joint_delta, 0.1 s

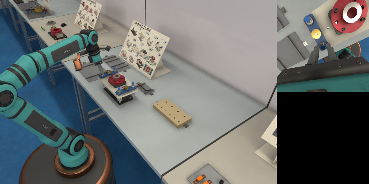R joints -37 -31 122 -8 80 -139, 332 169 987, 21 -1 -98, -5 -100 0, 26. Base. Camera 110 -1021 1700, 29 75 -59, 93 -37 -1

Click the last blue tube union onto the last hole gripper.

R517516429509576540500 B500500500
